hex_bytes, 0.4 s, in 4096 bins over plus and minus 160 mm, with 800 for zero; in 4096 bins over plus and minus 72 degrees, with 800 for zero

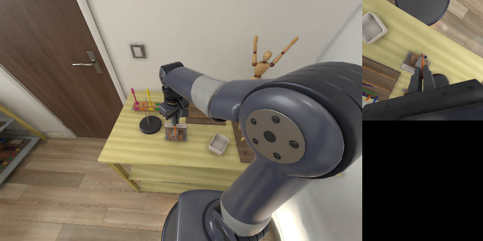R -25 451 371, 0 100 0, -75 0 -66, 6. Base. Head 4 50. Camera 662, 0 76 64, 100 0 0

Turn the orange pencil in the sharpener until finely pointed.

7FE7FC800800800800CE3800800800800800
